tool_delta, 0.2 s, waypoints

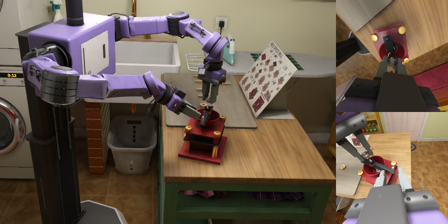R 121 632 1164, 79 57 22, 27 0 -96, 36. L 184 625 1268, 0 100 0, 75 0 -66, 26. Base. Camera 851, 2 48 88, 100 -4 0

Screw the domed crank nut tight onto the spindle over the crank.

R500500500 L496500510500500500474 B500500500
